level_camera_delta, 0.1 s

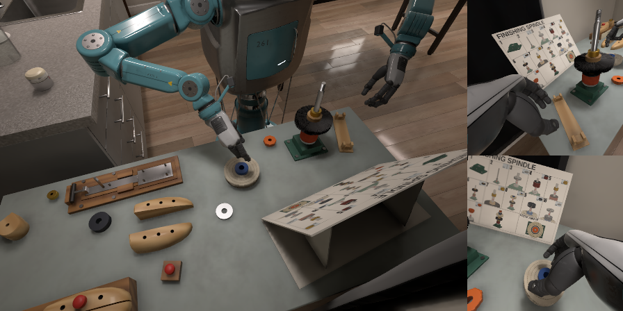R 2 557 444, 45 89 10, 23 0 -97, 36, tips 15 12 124, 15 82 125, 6 44 74. L 400 530 618, -46 89 0, 0 0 100, 33, tips 15 -23 124, 23 -71 125, 7 -71 125. Base. Camera 661, -4 80 60, 100 5 0

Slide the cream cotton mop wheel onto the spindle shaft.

R469517489500504500501t500501500i500500500m500500500 L500500500500500500501t501499500i500500500m500499500 B500500500
